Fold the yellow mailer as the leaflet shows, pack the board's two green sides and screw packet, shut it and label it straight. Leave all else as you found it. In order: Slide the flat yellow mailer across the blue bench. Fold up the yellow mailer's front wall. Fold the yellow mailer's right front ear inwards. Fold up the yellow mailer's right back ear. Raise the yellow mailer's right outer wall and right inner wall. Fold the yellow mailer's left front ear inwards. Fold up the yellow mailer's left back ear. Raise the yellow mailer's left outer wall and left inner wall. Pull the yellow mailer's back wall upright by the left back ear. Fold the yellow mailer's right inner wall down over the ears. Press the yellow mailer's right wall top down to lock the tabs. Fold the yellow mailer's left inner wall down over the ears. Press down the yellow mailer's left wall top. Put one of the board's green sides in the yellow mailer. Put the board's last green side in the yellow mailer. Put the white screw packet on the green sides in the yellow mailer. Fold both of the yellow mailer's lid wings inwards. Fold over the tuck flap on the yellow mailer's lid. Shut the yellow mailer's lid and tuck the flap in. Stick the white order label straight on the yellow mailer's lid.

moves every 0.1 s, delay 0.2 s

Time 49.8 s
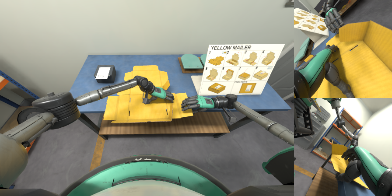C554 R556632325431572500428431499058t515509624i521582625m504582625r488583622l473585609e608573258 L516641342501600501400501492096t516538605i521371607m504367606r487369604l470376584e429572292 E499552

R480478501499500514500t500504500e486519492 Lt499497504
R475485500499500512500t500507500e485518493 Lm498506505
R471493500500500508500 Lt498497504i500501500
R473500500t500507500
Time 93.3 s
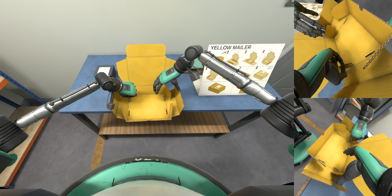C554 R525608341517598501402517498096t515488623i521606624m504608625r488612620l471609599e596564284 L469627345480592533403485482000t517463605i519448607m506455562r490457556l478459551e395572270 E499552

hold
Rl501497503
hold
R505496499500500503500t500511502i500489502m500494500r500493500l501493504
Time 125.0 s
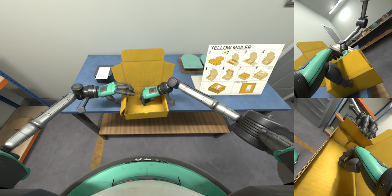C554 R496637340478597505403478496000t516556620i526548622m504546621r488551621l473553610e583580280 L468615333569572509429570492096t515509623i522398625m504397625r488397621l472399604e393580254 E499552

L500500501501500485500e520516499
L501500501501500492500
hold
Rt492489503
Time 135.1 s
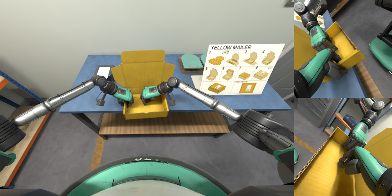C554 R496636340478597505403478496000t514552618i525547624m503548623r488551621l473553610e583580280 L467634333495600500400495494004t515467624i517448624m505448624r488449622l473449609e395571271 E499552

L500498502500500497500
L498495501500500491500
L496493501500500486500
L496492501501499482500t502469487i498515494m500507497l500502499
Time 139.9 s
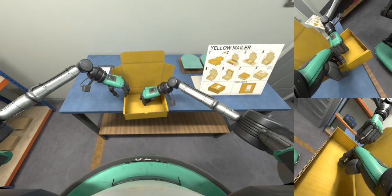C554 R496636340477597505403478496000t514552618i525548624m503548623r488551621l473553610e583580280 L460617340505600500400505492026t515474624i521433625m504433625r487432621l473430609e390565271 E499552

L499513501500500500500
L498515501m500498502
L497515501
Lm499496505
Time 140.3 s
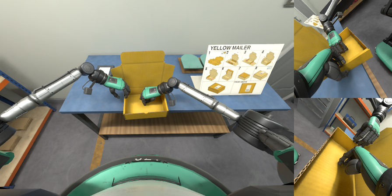C554 R496636340477597505403478496000t514552618i525548624m503548623r488551621l473553610e583580281 L461620340506600502401506492025t515474624i521433625m504435623r487432621l473430609e391567271 E499552

Lm499495506
hold
L496513501m499493507
Lm499494506
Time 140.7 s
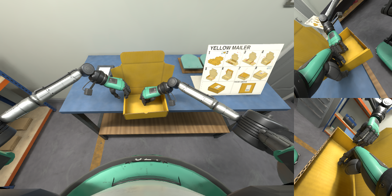C554 R496636340477597505403478496000t514552618i525548624m503548623r488551621l473553610e583580281 L461621341507600502401507492024t515474624i521433625m504436621r487432621l473430609e391567271 E499552

Lm499492507
Lm499491507
Lm499490507
L496515501m499489507
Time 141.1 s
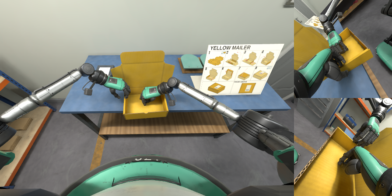C554 R496636340477597505403478496000t514552618i525548624m503548623r488551621l473553610e583580281 L461620341507600502401507492024t515474624i521433625m504436623r487432621l473430609e391567271 E499552

L496517501
Lm499488507
L496518501m499487507
Lm499486507
hold
L497517501
R502509499501500497500 L497508501m499485507
R501500500503502495500 L497494501e496493503
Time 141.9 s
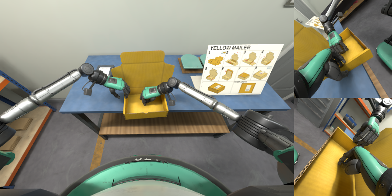C554 R496636341477597505403478496000t514552618i525548624m503548623r488551621l473553610e583580281 L461620341508600503401508492025t515474624i521433625m504435624r487432621l473430609e391567271 E499552

R499497502508505493500 L491481498498500503500
R497496504512508491500 L484469494m499496501
R497496505515509490500 L474464487499500503500m500508496
R496496505515509490500t494493502 L465466482499501503500m501511495
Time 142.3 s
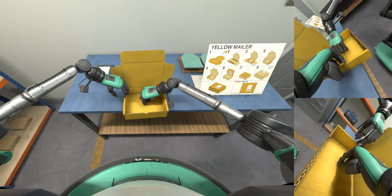C555 R496635339485598513401485499000t514552618i527551625m503548623r488551621l473553610e585578278 L459614338505600501400505492032t515474624i521433625m503421630r487432621l473430609e389564269 E499552

R495496510514508491500i499500501 L462472482499501503500
R495497517511507493500i498499500 L466477485
R496499523507505495500i497498500 L478485491499500502500
R498501526 L491494496
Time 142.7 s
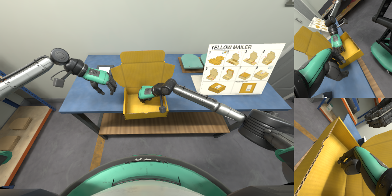C554 R495633345501594533400498509000t514552618i527554627m503548623r488551621l473553610e586578280 L445602332501600500400501492026t515474624i521433625m504432626r487432621l473430609e380555263 E499552

R498501528
R498500529i498498499
R498500528
R498500527
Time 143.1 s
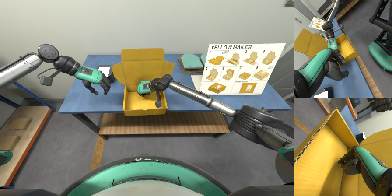C555 R494634355505593537401500512000t514551618i525553627m503548623r488551621l473553609e580577283 L441599330500600500400500492026t515474624i521433625m504432625r487432621l473430609e377552259 E499552

R498500527501500500500
R497500527 L500500500
R498500528i500498500
R498500527
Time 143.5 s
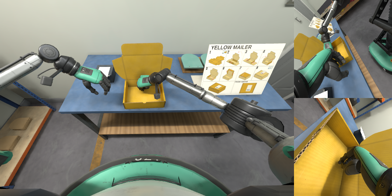C555 R493633367505593537401500512000t514551618i524553626m503548623r488551621l473553609e573575288 L441599330500600500400500492026t515474624i521433625m504432625r487432621l473430609e378552259 E499552

R499495514
R500488496e508495501
R502477480e524495496
R503467471
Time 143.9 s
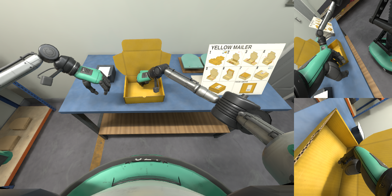C555 R492632374505593537401500512000t514551618i525554627m503548623r488551621l473553609e566573292 L441599330500600500400500492026t515474624i521433625m504432625r487432621l473430609e378552259 E499552

R504459468
R503455468
R503457472
R502462476t495493501
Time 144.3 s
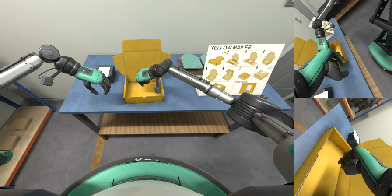C554 R493618364505592538401500512000t514551618i525553627m503548623r488551621l473553609e577571291 L441599330500600500400500492026t515474624i521433625m504432625r487432621l473430609e377552259 E499552

R501475484i500499499
R501488493i500499500
hold
R500500500
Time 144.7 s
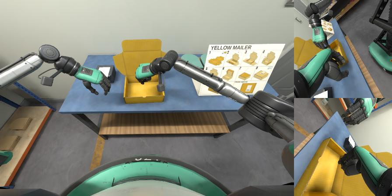C554 R494605355505592538401500512000t514550618i525553626m503548623r488551621l473553609e584568289 L441599330500600500400500492026t515474624i521433625m504432625r487432621l473430609e378552259 E499552

Rt494489504i499500500m499505503
Rt494486504i499499500m499504503
hold
Rt497492501i499498499 L500499498
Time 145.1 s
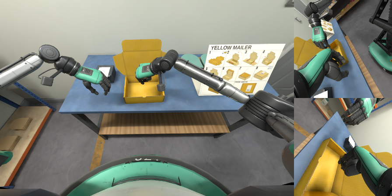C555 R494605355505593537401500512000t514549618i525553627m503549623r488551621l473553609e584567289 L441599330500600500400500492026t515474624i521433625m504432625r487432621l473430609e378552259 E499552

Rt501497501
Rt502498501i499500500m501499500 L500499499
Rt503499500i499500500m501498499
Rt504512496i499494498m501494497
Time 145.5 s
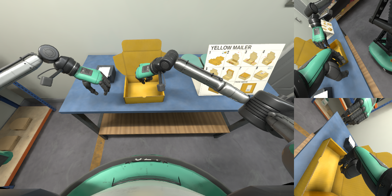C555 R494605355505593537401500512000t509535622i523548625m502552626r488551621l473553609e584568289 L441599330500600500400500492026t515474624i521433625m504432625r487432621l473430609e377552259 E499552

R500497500t504517493i498491496 L499497500
R500482500499501500500t503505498i500503500m500505500r499509502l498508502 L492484501500495500500
R500465500498502499500t501482503i501523504m499523503r498523503l497520503 L483469503500490500500
R499451500498503499500t501471503i503538503m499531502r499533501l500528501 L477457503501486500500
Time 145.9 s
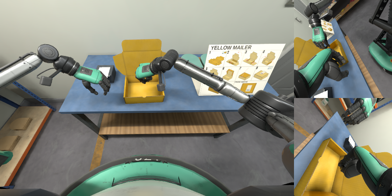C555 R494604355505593537401500512000t512541620i522544623m503549624r488551621l473553610e584567289 L440598330500600500400500492026t515474624i521433625m504432625r487432621l473430609e377552258 E499552

R499445500497503498500t501469503i502539502m500526500r501522499l501523499 L474451504500484500500
R500442500497503498500t501479501i499523498m502514499l501514498 L473448504500483500500
R501442501497504498500i498511498m502510499r501507498l501510498 L472448505500482500500
R507443500496505498500e494470515 L472448505500483500500
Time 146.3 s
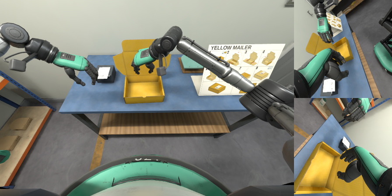C554 R494584355508594534401502516052t513513623i524580628m502579626r487581623l472581611e583561294 L431580332500600500404500472026t515474624i521433625m504432625r487432621l473430609e373544253 E499552

R514446499496505498500i499502499e500470511 L473449505499483500500
R529456497495506497500t501500500l500502499 L476454504499485500500
R542469496494507497500t501501501 L481462503500488500500
R552483495494508497500 L489477502500493500500
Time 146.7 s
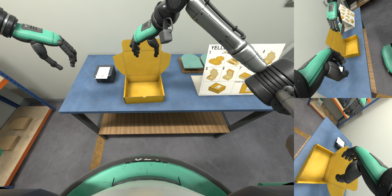C555 R498561354512595528403506523065t514506624i522586626m504586625r488587621l473588610e581549299 L420559333500600500414500449026t515474624i521433625m504432625r487432621l473430609e371536249 E499552

R556493494494508497500l499504499 L496492500500497501500
R557498494494507497500 L500500500
R557499494494507497500
R557499494494507496500l500501500
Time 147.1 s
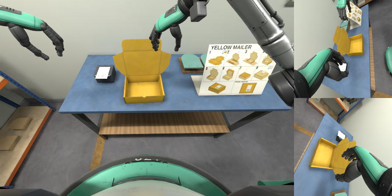C555 R519555352519596519406512532064t515507625i521586626m504587625r488587621l473588610e591545295 L415551334500600500419500441026t515474624i521433625m504432625r487432621l473430609e371534249 E499552

R556499494494507496500l500499500
R556499494494507496500
R557499494494508497500l500499500e523491477
R557499494494508497500e521491477
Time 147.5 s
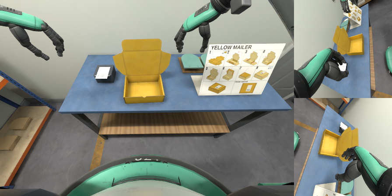C555 R543554349524597509410519540064t515507625i521586626m504587625r488587621l472590609e603544287 L415551334500600500419500441026t515474624i521433625m504432625r487432621l473430609e371534249 E499552

R557498494494507497500e518491479
R557499494494507496500e515492481
R557499495494507496500e513493482
R556499495494507497500e511492484 L500499500
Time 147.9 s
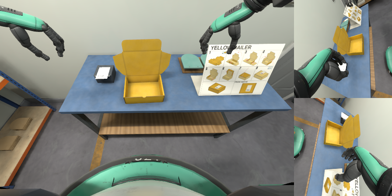C554 R564554347528596499415525547064t515507625i521586626m504587625r488587621l472589609e612541277 L415551334500600500419500441026t515474624i521433625m504432625r487432621l473430609e371534249 E499552

R556499494494507497500
R557498494494507496500
R557498494494507496500
R557499494494507497500
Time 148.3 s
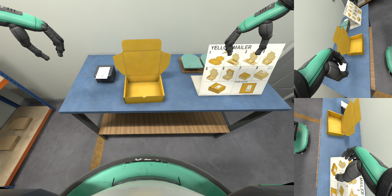C555 R590553343532594487422534553064t515507625i521586626m504587625r488587621l472589609e617538270 L416551334500600500419500441026t515474624i521433625m504432625r487432621l473430609e371534249 E499552

R557499494495508497500
R557499495495508496500
R555499495494507496500
R549499495495506497500
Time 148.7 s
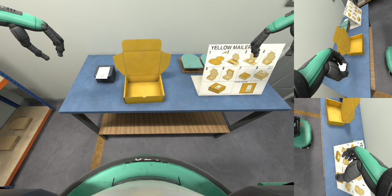C555 R611553341533591477429540558064t515507625i521586626m504587625r488587621l472589609e619535267 L416551334500600500419500441026t515474624i521433625m504432625r487432621l473430609e371534249 E499552

R541499496496505497500
R524499498
R508499500
R500499500
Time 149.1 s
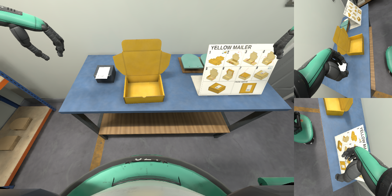C555 R633553338534588467437548561064t515507625i521586626m504587625r488587621l472589609e618533269 L416551334500600500419500441026t515474624i521433625m504432625r487432621l473430609e371534249 E499552

hold
hold
B500497506
B501491516
